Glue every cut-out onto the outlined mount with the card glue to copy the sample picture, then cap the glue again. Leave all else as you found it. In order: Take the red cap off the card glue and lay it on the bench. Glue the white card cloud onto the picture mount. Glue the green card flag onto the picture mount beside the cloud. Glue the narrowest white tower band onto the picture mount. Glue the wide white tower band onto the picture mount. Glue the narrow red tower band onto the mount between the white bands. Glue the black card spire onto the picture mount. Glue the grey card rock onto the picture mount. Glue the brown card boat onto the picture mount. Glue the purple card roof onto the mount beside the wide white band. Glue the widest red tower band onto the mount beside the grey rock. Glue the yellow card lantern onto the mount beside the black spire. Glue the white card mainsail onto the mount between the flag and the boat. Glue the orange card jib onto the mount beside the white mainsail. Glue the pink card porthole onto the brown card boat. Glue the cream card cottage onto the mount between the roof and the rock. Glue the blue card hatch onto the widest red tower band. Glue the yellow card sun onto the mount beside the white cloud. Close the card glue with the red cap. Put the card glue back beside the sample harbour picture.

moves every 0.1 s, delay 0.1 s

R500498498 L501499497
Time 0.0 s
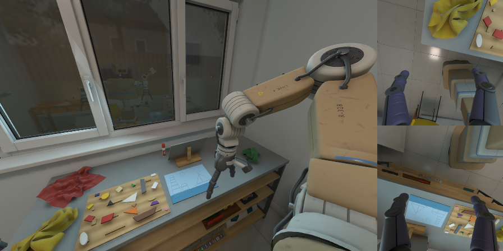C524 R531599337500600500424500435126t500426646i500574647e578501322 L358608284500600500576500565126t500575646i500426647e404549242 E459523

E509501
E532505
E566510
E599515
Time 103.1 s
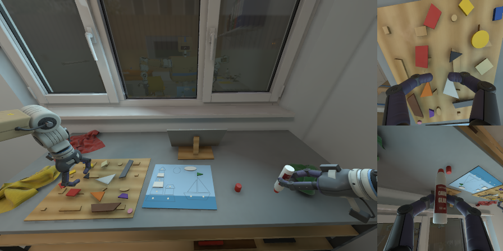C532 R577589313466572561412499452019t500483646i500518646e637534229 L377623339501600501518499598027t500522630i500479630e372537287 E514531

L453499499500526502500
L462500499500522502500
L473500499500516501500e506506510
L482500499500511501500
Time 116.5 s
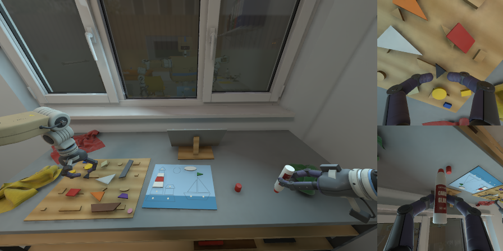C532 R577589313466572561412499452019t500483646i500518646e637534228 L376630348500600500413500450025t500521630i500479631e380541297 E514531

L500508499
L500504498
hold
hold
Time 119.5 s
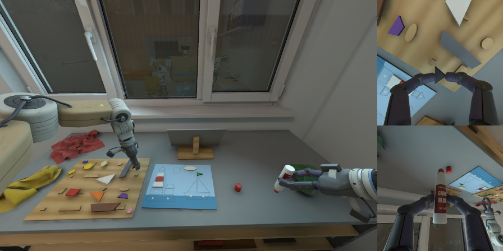C532 R577589313466572561412499452019t500483646i500518646e637534228 L437625357500600500441500581016t500517630i500484631e410534314 E514531

L554502508501535499500
L547503506501532500500
L538506504501526500500e541513502
L523510502501516499500
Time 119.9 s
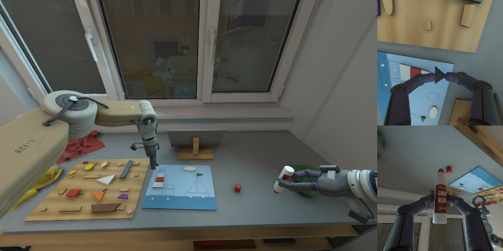C532 R577590313466572561412499452019t500483646i500518646e636534228 L461627360500600500492500600016t500517630i500484631e434536317 E514531

L509512501500507499500
L501508500
L499504499
hold
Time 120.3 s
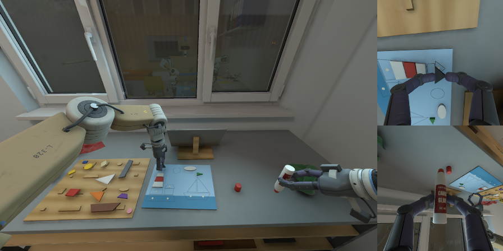C532 R577589313466572561412499452019t500483646i500518646e636533228 L465630361501600499503500600016t500517630i500484631e438538317 E514531

hold
L499499498
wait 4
L498499499
L497499499
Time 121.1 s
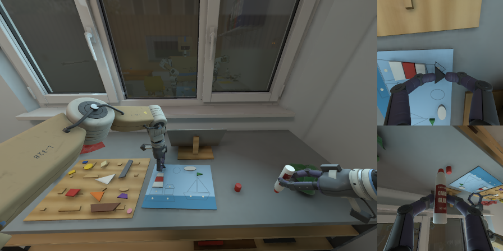C532 R577589313466572561412499452019t500483646i500518646e636533228 L465631361501600500502500600016t500517630i500484631e437539317 E514531

hold
hold
hold
L498501498500498501500
L497503498500496501500
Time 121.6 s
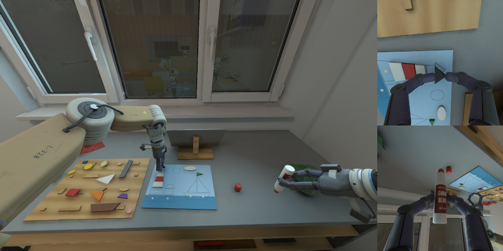C532 R577589313466572561412499452019t500483646i500518646e636533228 L465631361501600500502500600016t500517630i500484631e437539317 E514531

L497503498500495501500
L498503499500496502500
L498505499
L499506498500499500500
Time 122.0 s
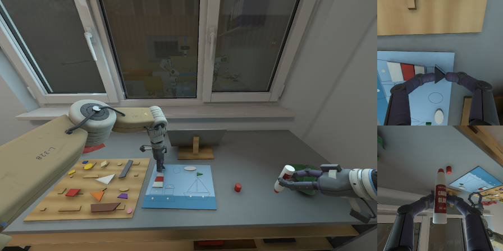C532 R577589313466572561412499452019t500483646i500518646e636533228 L464633361499600500496500600016t500517630i500484631e439540317 E514531

L499505498
L498503498t500498499i500505498
Lt500499499i500502499
Lt500501500i500499500
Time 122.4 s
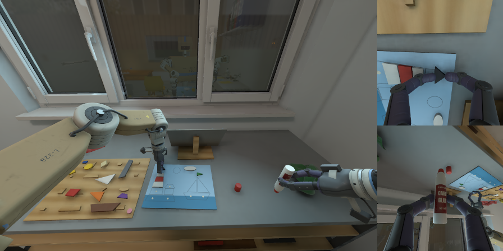C532 R577589313466572561412499452019t500483646i500518646e636533228 L464635361499600499495501600016t500517630i500484631e439542317 E514531

Lt500503500i500496500
L499499499t500503500
hold
hold
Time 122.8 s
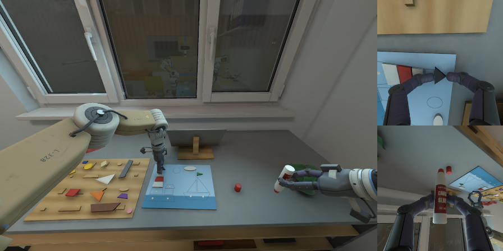C532 R577589313466572561412499452019t500483646i500518646e636533228 L464635361499600499495501600022t500520630i500481631e439542317 E514531

hold
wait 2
L499489498500503500500
L497479498500508500500t500503500i500497500
L486476498500520500500
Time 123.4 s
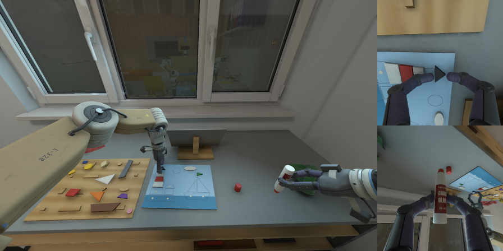C532 R577589313466572561412499452019t500483646i500518646e636533228 L464633361499600500499500600023t500520630i500481631e439541317 E514531

L473480497500532500500e476487500
L463486497499538499500e470489499
L457491497499541499500e466493498
L454494497499543500500e467497497
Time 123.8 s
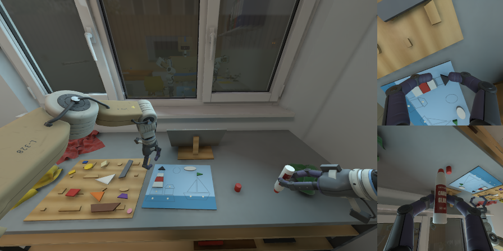C532 R577589313466572561412499452019t500483646i500518646e636533228 L452626361499600500544501590029t500523630i500478631e429534317 E514531

L455497497500543500500e470499495
L455499497500543500500e470501494
L456500497500542500500e473504494
L460501498500538500500e477506495
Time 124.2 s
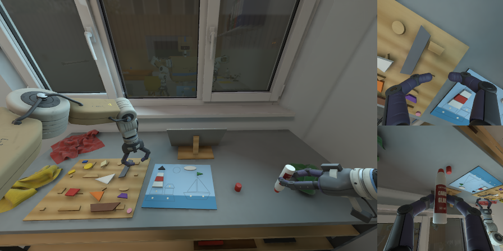C532 R577588313466572561412499452019t500483646i500518646e637533228 L431624360499600500591501541029t500523630i500478631e410533314 E514531

L466502498500532500500e482504496
L476502498500523500500e491503497
L483501498500517500500e494503498
L491499498500510500500e497504500
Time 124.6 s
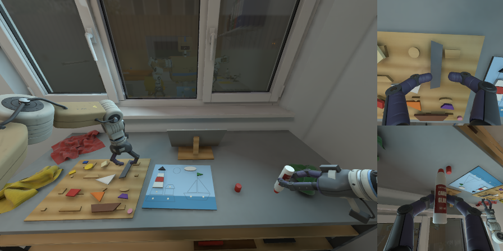C532 R577589313466572561412499452019t500483646i500518646e637533228 L421626360500600500600500507029t500523630i500478631e405534312 E514531

L496498499500504500500e501504501
hold
hold
hold
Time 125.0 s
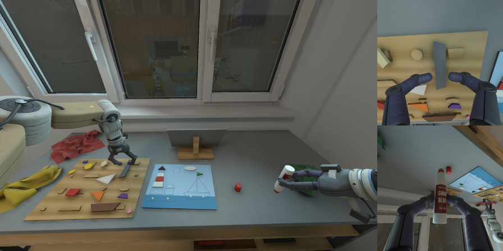C532 R577589313466572561412499452019t500483646i500518646e637533228 L419626360500600500600500501029t500523630i500478631e403535312 E514531

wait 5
L501499498
hold
hold
hold
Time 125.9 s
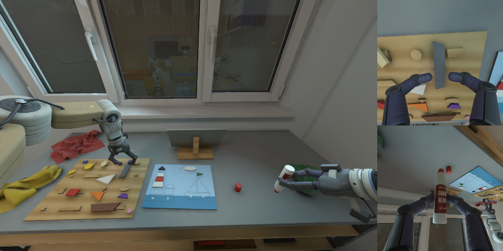C532 R577589313466572561412499452019t500483646i500518646e637533228 L419626360500600500600500501029t500523630i500478631e403535312 E514531

L499506500496501500500
L499513501493501500500
L500515501495501500500
L500512499
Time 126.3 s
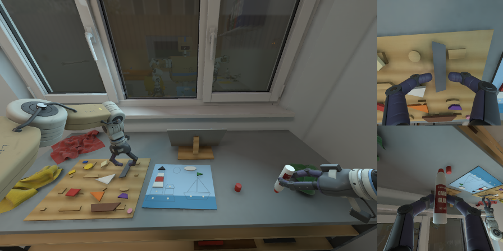C532 R577589313466572561412499452019t500483646i500518646e637533228 L419631360500600493600500500029t500523630i500478631e411539315 E514531

L499508498
L499505498
hold
hold
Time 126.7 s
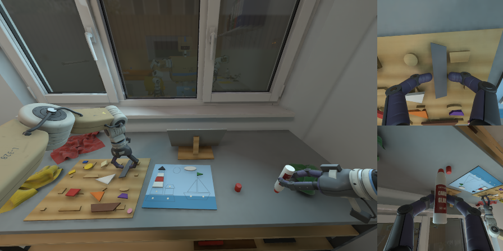C532 R577589313466572561412499452019t500483646i500518646e637533228 L419634360500600493600500500029t500523630i500478631e411541315 E514531

L500499498t500493500i500505500
hold
Li500505500
Lt500502500i500501500
Lt500500499i500504498
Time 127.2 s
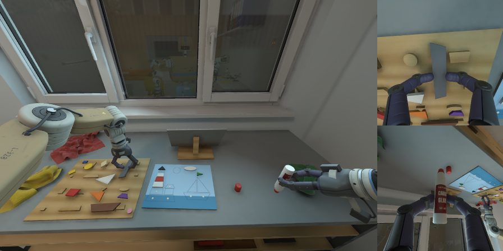C532 R577589313466572561412499452019t500483646i500518646e637533228 L419634360500600493600500500021t500518630i500481631e411541315 E514531

Lt500499498i500506497
hold
Lt500497499
Li500505498
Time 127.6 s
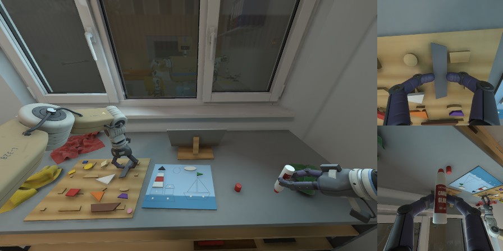C532 R577589313466572561412499452019t500483646i500518646e637533228 L419634360500600493600500500020t500519629i500482630e411541315 E514531

Lt500496499
hold
L500497498
L501488499500497501500
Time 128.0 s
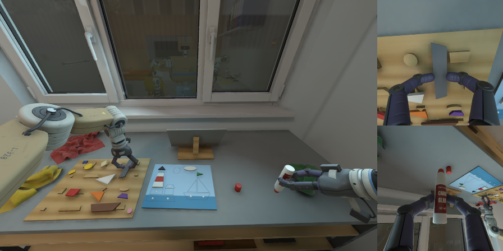C532 R577589313466572561412499452019t500483646i500518646e637533228 L419634360500600493600500500020t500519630i500482630e411541315 E514531

L503479497500492501500
L515478487501482501500
L528482476502473502500
L536488470502467502500e488491495
